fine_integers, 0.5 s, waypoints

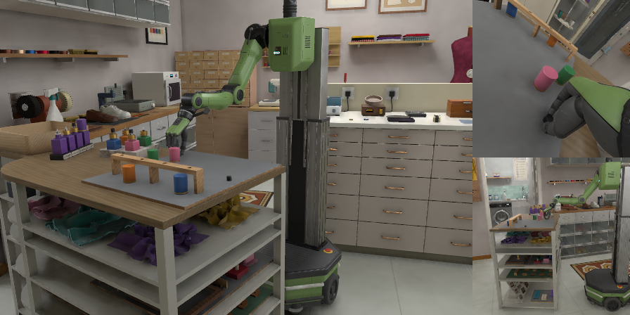R 674 -165 905, 0 0 -100, 100 -3 0, 6, tips 15 32 125, 15 63 126, 6 43 74, -10 40 66. Base. Camera 1829 921 1260, -80 -56 -24, -57 82 -2
67375,-16468,90536,-22495,-21930,-16,583,1537,3231,12462,1529,6282,12580,617,4346,7402,-999,4035,6621,0,0,0

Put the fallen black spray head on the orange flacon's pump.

67356,-16477,90504,-22492,-21926,-6,0,1739,5174,11808,1877,4204,11851,615,4346,7102,-999,4035,6321,1,0,0
